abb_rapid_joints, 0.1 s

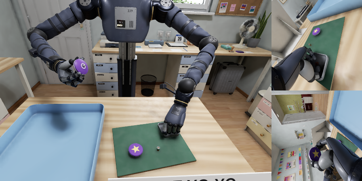R joints 38 56 -62 104 -128 -13 -34, 574 -131 306, 25 83 50, 82 8 -56, 48, tips 15 17 124, 22 82 128, 6 79 125, -10 43 56, -22 42 51. L joints 53 47 -82 82 60 -31 11, 580 224 8, 0 0 -100, -85 53 0, 14, tips 18 -27 107, 17 -68 107, 7 -44 69, -10 -41 61, -22 -41 54. Torso joints 771. Base. Camera 1038 56 504, -85 2 -52, 0 100 4
T_ROB_R: MoveAbsJ [38.3,56.4,-62.2,104.3,-128.0,-13.4,-33.8], vmax, fine, tool0;
T_ROB_R: g_MoveTo 48.2;
T_ROB_R: Set_thumb [14.6,17.5,123.8];
T_ROB_R: Set_index [22.2,81.9,127.8];
T_ROB_R: Set_middle [5.9,79.5,124.6];
T_ROB_R: Set_ring [-9.8,43.1,55.9];
T_ROB_R: Set_little [-21.9,42.2,50.8];
T_ROB_L: MoveAbsJ [52.7,46.7,-81.6,81.7,59.9,-31.1,10.6], vmax, fine, tool0;
T_ROB_L: g_MoveTo 14.3;
T_ROB_L: Set_thumb [17.7,-26.8,106.6];
T_ROB_L: Set_index [17.2,-68.0,107.3];
T_ROB_L: Set_middle [6.7,-44.2,68.8];
T_ROB_L: Set_ring [-10.0,-40.5,60.7];
T_ROB_L: Set_little [-22.0,-40.9,53.9];
Set_torso [770.9];
Set_base [0.0,0.0,0.0];

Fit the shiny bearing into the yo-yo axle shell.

T_ROB_R: g_MoveTo 33.5;
T_ROB_R: Set_thumb [15.2,50.4,113.9];
T_ROB_R: Set_index [21.2,78.5,127.6];
T_ROB_R: Set_middle [5.2,52.2,114.4];
T_ROB_R: Set_ring [-9.9,43.3,55.9];
T_ROB_R: Set_little [-21.6,42.2,50.7];
T_ROB_L: MoveAbsJ [52.8,46.8,-81.5,82.0,59.9,-31.3,10.7], vmax, fine, tool0;
T_ROB_L: g_MoveTo 13.7;
T_ROB_L: Set_thumb [17.7,-27.8,106.6];
T_ROB_L: Set_index [17.2,-67.0,107.3];
T_ROB_L: Set_middle [6.7,-43.8,73.2];
T_ROB_L: Set_ring [-10.1,-40.5,64.8];
T_ROB_L: Set_little [-21.0,-38.9,59.9];
Set_base [0.1,0.0,0.0];
